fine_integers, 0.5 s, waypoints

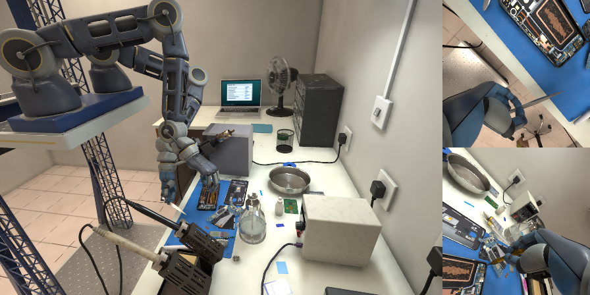R 644 -101 96, 11 -10 -99, 91 -39 14, 0, tips 17 35 103, 21 47 105, 5 43 104, -9 32 50. L 484 -117 24, 15 -94 -31, 10 -30 95, 0, tips 15 -31 90, 17 -43 92, 6 -37 58, -8 -34 51. Camera 813 -630 516, -21 87 -45, 98 20 -6
64426,-10097,9608,25120,16422,557,0,1742,3458,10264,2101,4734,10548,474,4328,10441,-853,3205,4960,48433,-11654,2361,18812,1989,723,0,1497,-3101,9034,1660,-4255,9180,558,-3666,5771,-845,-3423,5092

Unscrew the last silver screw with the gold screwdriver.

64440,-10135,9320,18071,24324,1201,0,1399,4397,9884,1856,3893,10232,468,3867,10172,-854,3197,4958,48403,-11677,2400,18812,1987,722,0,1527,-3297,8939,1622,-4054,9084,556,-3660,5826,-847,-3425,5083
